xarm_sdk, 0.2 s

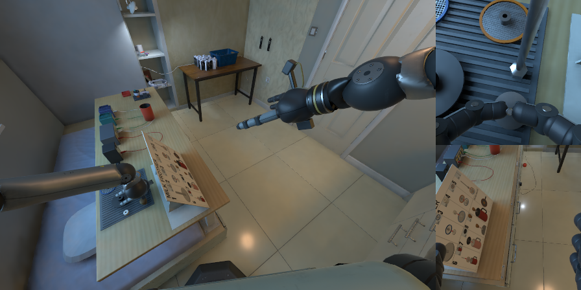R 480 -169 498, 64 44 -63, 57 -82 0, 126, tips 0 -75 145, 23 74 147, 0 74 147, -23 74 147. L 544 349 45, 47 34 -81, 54 -84 -4, 3, tips 0 12 129, 23 -101 131, 0 -8 131, -23 -101 131. Base. Camera 135 -9 739, 70 -7 -71, -10 -99 0
right.set_servo_cartesian([479.7, -168.6, 498.3, 179.7, -51.2, 34.8])
right.set_gripper_position(850)
right.move_thumb(0.0, -75.3, 145.1)
right.move_index(23.0, 73.6, 146.7)
right.move_middle(0.0, 73.6, 146.7)
right.move_ring(-23.0, 73.6, 146.7)
left.set_servo_cartesian([544.2, 349.3, 45.4, -177.4, -35.5, 31.5])
left.set_gripper_position(18)
left.move_thumb(0.0, 12.4, 129.5)
left.move_index(23.0, -101.0, 130.7)
left.move_middle(0.0, -8.0, 131.1)
left.move_ring(-23.0, -100.6, 131.0)
base.move(0.0, 0.0, 0.0)

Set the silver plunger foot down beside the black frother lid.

right.set_servo_cartesian([479.9, -168.7, 498.3, 179.7, -51.2, 34.8])
left.set_servo_cartesian([531.9, 363.8, 67.8, -177.4, -35.4, 34.2])
left.set_gripper_position(0)
left.move_thumb(0.0, 7.8, 126.4)
left.move_index(23.0, -96.3, 134.3)
left.move_middle(0.0, 0.2, 126.0)
left.move_ring(-23.0, -96.6, 134.5)
base.move(0.0, -0.2, 0.0)
